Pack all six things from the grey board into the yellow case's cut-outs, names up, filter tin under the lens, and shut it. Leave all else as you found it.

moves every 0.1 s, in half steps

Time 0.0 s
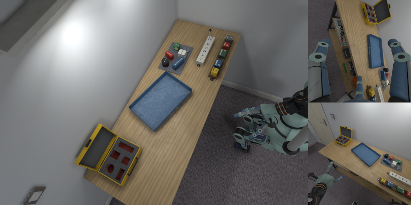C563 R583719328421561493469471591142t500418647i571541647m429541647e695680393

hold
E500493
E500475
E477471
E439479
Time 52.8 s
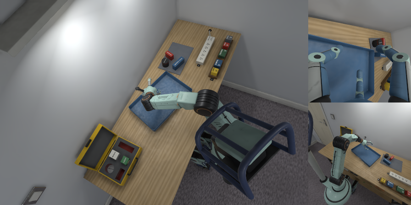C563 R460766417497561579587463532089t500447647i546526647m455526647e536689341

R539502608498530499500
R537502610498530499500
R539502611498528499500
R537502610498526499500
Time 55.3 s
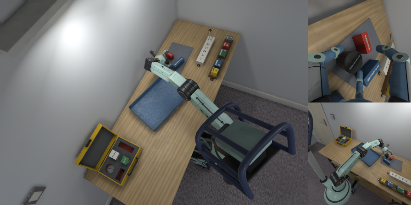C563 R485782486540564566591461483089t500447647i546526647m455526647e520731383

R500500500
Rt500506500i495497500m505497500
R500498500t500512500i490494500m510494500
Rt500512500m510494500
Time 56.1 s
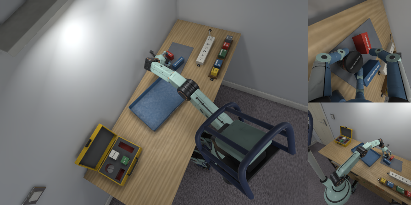C563 R485782487540564566591461483061t500461648i529517647m464522647e520731383

R500494500t500507497i495497497m510492496
R500474500t500511497i492496496m514490496
R500446497500498500500i493496498
R494418488500496500500t500513497i494497498m513490496
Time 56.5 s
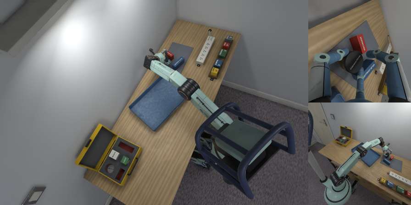C563 R485774486539564566591461484053t500462646i522513644m468522646e520729382

R487402472500494500500m511488496
R473414445500490500500i498499500m511487497
R463434419500486500500
R455462402500484500500
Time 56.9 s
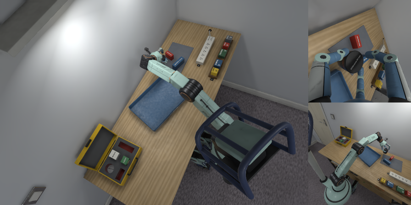C563 R478757472533564570592461492051t500462646i520512643m468522647e522716373

R450482396499482502500
R450494393499482502500m510486496
R450496393500480500500
R450496393500480500500
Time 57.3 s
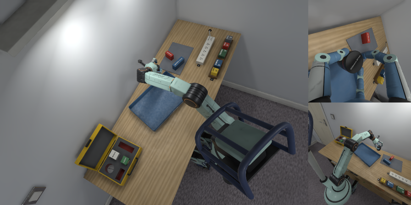C563 R467756449522563574592462506051t500462646i520512643m467522647e525703358

R452498394497480500500
R450498393497478500500
R452496394499478502500
R450496393499476502500m510485496
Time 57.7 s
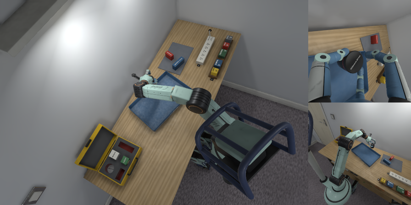C563 R456756426509564577590462521051t500462646i520512643m467522647e528696347

R452498394498476499500
R452498394498476499500
R450498396499476502500
R450498396499474502500
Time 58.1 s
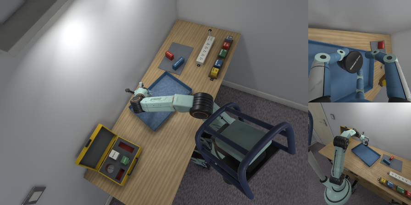C563 R445756402494564577584462538051t500462646i520512643m466521647e530692339

R450496396498474499500
R450496396500474500500
R450498396499474502500
R452498394499474502500
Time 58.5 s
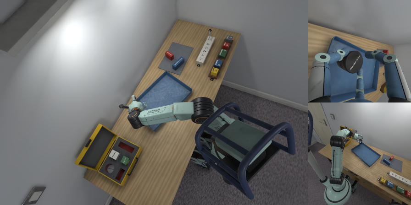C563 R434755379479564574575462554051t500462646i520512643m466521647e530691332

R452498394500474500500
R452498397498476499500
R450498396498476499500
R450498396499474502500
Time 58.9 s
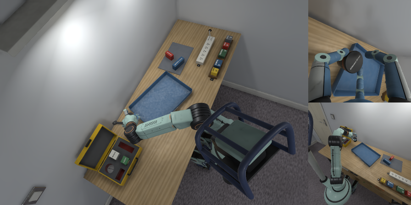C563 R422755355466564569564462567051t500462646i520512643m466521647e527693326

R450498396499474502500
R452496397500476500500
R452498397500476500500
R450498396499476502500
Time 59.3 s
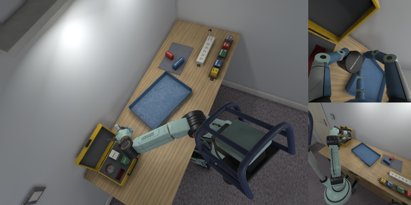C563 R411754332454564561550462577051t500462646i520512643m466521647e523696318

R450496396499478502500
R450498396500478500500
R449498397500478500500
R449498395500480503500
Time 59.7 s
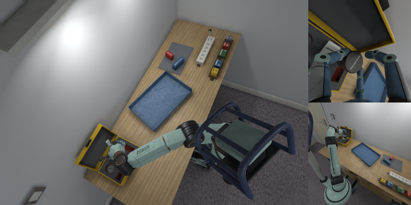C563 R400754309445564553537462585051t500462646i520512643m466521647e516704309

R449498395500480503500
R449500397499482502500
R452506403499484502500
R463528424502486501500
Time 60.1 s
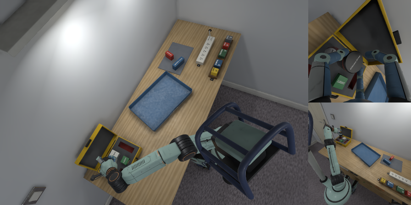C563 R389755286438564546527462589051t500462646i520512643m466521647e507718296

R476548447502490501500
R487552474499494502500
R496544492499496502500
R500522500
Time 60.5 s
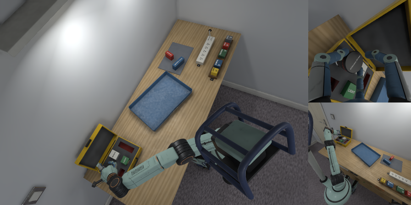C563 R387766281436563544523462590051t500462646i520512643m466521647e505725292

R500506500
hold
Rt500511498m511485496
hold
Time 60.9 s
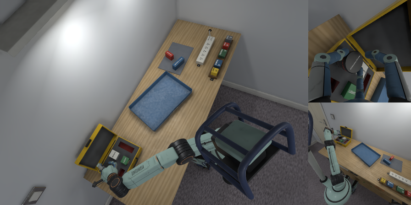C563 R387766281436563543523462590052t500462647i520512643m466520647e505725293

hold
R500500500500500497500
R497502503499500494500
R498506506499500492500
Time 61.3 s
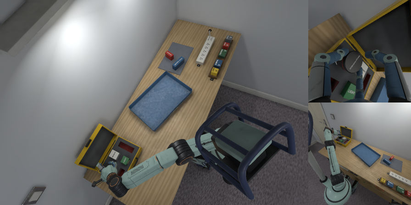C563 R386767282438565543522462590052t500461647i520512643m465520647e504726292

R499508504
R500508500500500500500
R501508498
R500508500
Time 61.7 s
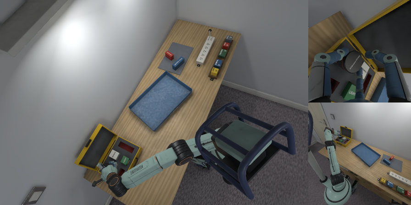C563 R386769282439566543522462590052t500461647i520512643m465520647e503728292

R500510500
R502510501
R502508501
R500508500
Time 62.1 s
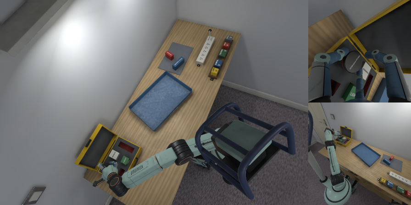C563 R386771282438566543522462590052t500461647i520512643m465520647e503727293

R500508500
R500508500
R502508501
R501510498
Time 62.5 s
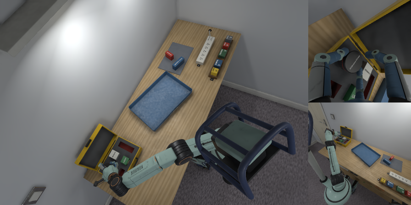C563 R386773282439566543522462590052t500461647i520512643m465520647e503728293

R501508498
R500508500
R502510501
R500510500
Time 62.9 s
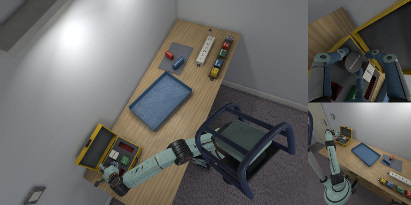C563 R386776282438566543522462590052t500461647i520512643m465520647e503728293

R500508500
R500510500
R503510500
R503506500
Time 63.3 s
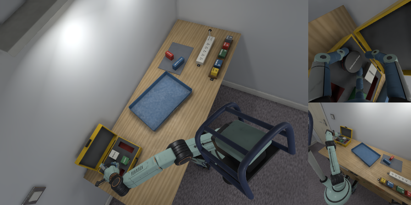C563 R386778282439566543522462590052t500461647i520512643m465520647e503728293

R500500500
hold
R500500500
hold
Rt500506499m506493498
R499500502t500499500m500500501
R499496502t500498500i502501500m498501500
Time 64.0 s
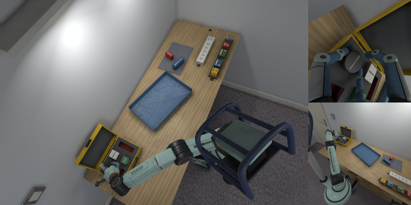C563 R386778282438566543522462590054t500460647i520512643m464521647e503729293

R497492500t500496500i504502500m496502500
R498484499t500490500i516509502m492505499
R501478498i518510502m491505499
R504470498t500496499i516509502m496502499
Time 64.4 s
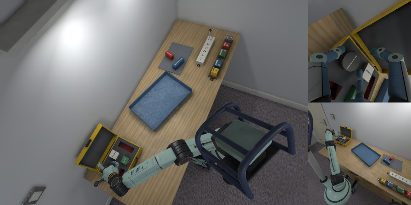C563 R386774282439566543522462590077t500451647i534520645m457525647e503728293

R505466497m501500500
R504470498i505503501m502499500
hold
hold
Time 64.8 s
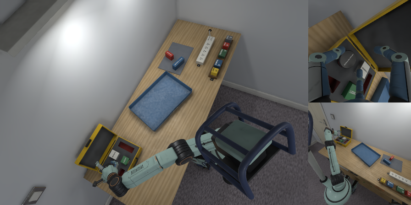C563 R387769282439566543522462590080t500452646i541524646m458524647e504727292

hold
R505478507500502500500t500505500i496497500m504497500
R514458521500504500500
R533468552500510500500t500505500i496497500m504497500
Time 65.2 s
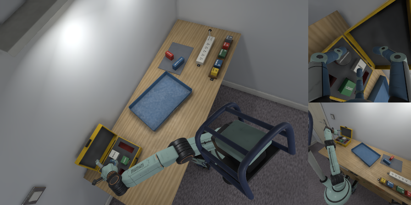C563 R389764285439566544524462589073t500456646i538522646m461522647e505724294

R552490583500516500500t500505500i496498500m504498500
R560500597498518499500t500504500i496498500m504498500
R565502598498520499500t500502500
R563504600498522499500t500505499i492496498m508496498
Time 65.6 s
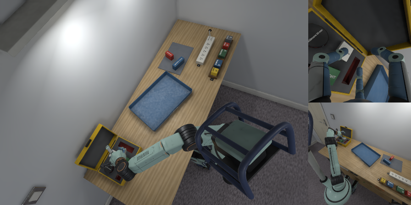C563 R402764306446566552536463585064t500460646i534520647m465520647e513707306

R563504600500524497500t500502500i498499500m502499500
R563504600500526497500t500506499i493496499m507496499
R562504599500528500500t500498501i503502501m498501501
R561504600500528500500
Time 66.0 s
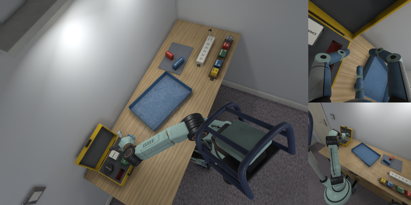C563 R416765328456566561552463577056t500463646i531518646m469518646e521698315

R562504601498528499500t500497501
R563504600500528497500
R562504599500530497500i501500500
R559502599498530499500
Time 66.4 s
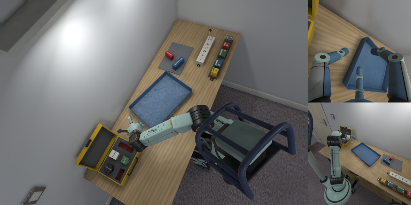C563 R430766351470567568566463565062t500461647i534520647m467519647e527693323

R561502600500530500500
R562504599500532500500
R562504599498532499500
R561504600500530497500
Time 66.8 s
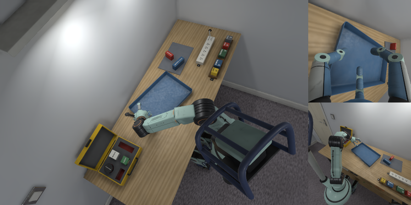C563 R444766373487568572580464549062t500461647i534519647m466519647e532690330

R561504600501530498500
R560504597500532500500
R560504597500532500500
R559502599500530500500
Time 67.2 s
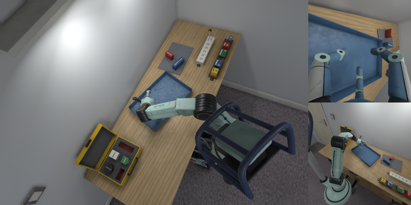C563 R458768395504568573589464529062t500461647i534519647m466519647e534689336

R562502601500530500500
R562504601498530499500
R561504600498530499500
R561504600500528500500
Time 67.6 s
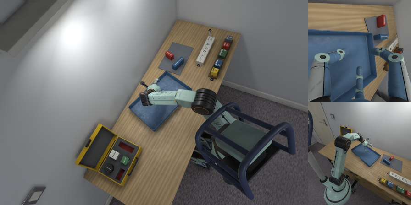C563 R472768418520569569593464509062t500461647i534519647m466519647e534691343

R559504599501528498500
R561504600501528498500
R561504600500526500500
R561504600500524500500
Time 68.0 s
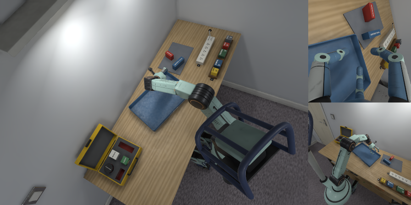C563 R486769440534570563593464489062t500461647i534519647m466519647e532695353

R562504601500524500500
R562504601500522500500
R561504600501522498500
R561504600501520498500
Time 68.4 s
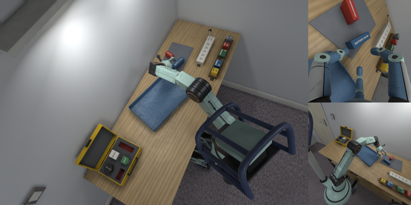C563 R500770462545570556589464473062t500461647i534519647m466519647e530703366

R559506599503518500500
R553510587502516501500
R544516569500512500500
R528528545501508498500
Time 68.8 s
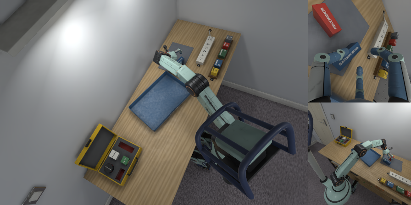C563 R511773480551570550586464464062t500461647i534519647m466519647e531713379

R511534519
R502522504
R500508500
hold
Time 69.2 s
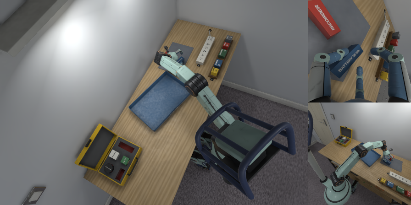C563 R512777481552569550585464463062t500461647i534519647m466519647e530716381

hold
hold
R498518499
R497534500
R499536502
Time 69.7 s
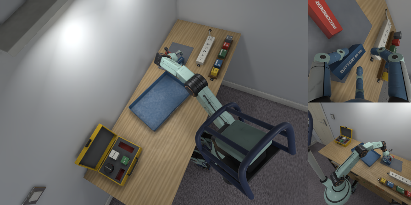C563 R511781481552569550585464463062t500461647i534519647m466519647e529717382

R500528500
R500516500502500501500
hold
hold
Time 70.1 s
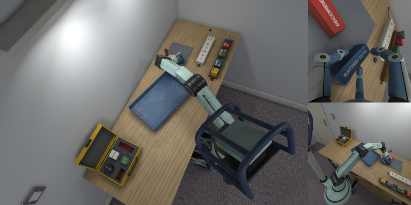C563 R511785481551569551586464462062t500461647i534519647m466519647e529718382

R500498500t500506500i495497500m505497500
Rt500512500i490494500m510494500
Rt500512500i490494500m510494500
Rt500513500i490494500m511494500
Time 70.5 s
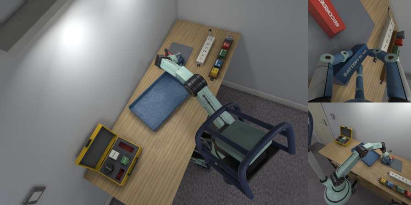C563 R511784481551569551586464462041t500473647i525514647m475514647e529718382

Rt500513500i489494500m511494500
Rt500500499i489494500m500500499
R500494500t500503498i498499499m505495497
R500472500t500506496i496498496m510491494
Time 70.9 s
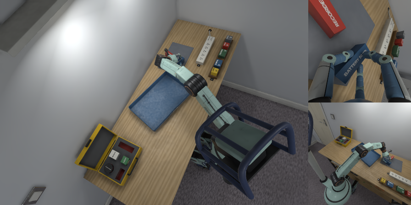C563 R511783481551569551585464463032t500474647i516509646m476515647e529718382

R500446497t500511495i494497494m514490493
R493420487500496500500i494497496m513491494
R484406472500490500500t500507498i495497498m508496497
R469418447500482500500t500497504i504502505m496503505
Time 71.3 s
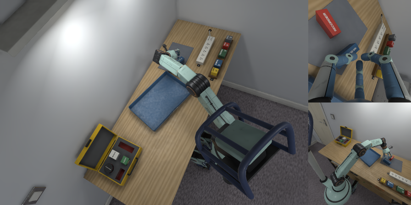C563 R509766477548569554588464467009t500486643i511506642m490506641e531711377

R455440422498478499500t500497504i504502505m495503505
R446466408498476499500t500499503i503501504m497502504
R442488400500474500500t500501500i499500500
R442500397500472500500t500506498i493496497m507496498
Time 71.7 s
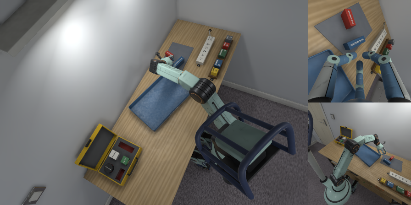C563 R496760456537569562592464485016t500484646i514508646m486508646e534698362

R442502397499470502500t500502499i498499499m501499499
R442502400497468500500t500504499i495497498m505497498
R442502400498466499500t500499501i501500501m500500501
R442504397500466500500t500503499i496498498m505497498
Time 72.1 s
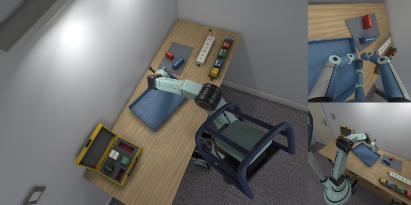C563 R483760434521568570593463509009t500487645i510506645m490506645e539689348

R442504397499466502500t500497501i504502502m497502502
R442502400497464500500
R444502401498462499500
R444502401498462499500t500499501i502501501
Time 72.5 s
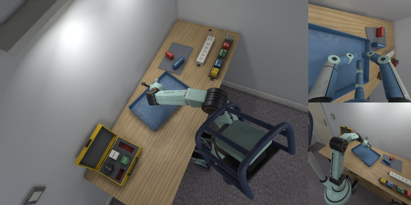C563 R470761411501568573586463534014t500484646i513507646m487507646e544685339

R441502401497462500500
R441502401497462500500
R442502400499462502500
R442504402500462500500
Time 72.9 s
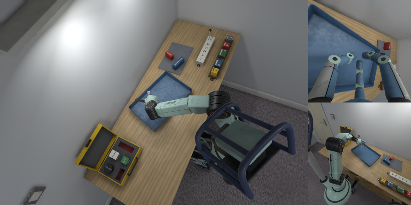C563 R457761389480569570573463557015t500485647i513507646m487508647e547683335

R441504401498462499500
R441502401498462499500
R441502401499464502500
R441502401499464502500
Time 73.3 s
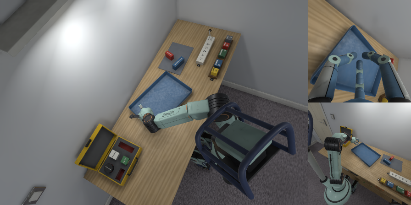C563 R444762366462569562555462575015t500485647i513507646m487508647e547682331

R440502403499464502500
R438504401498466499500
R440504403498468499500
R439502400500468500500
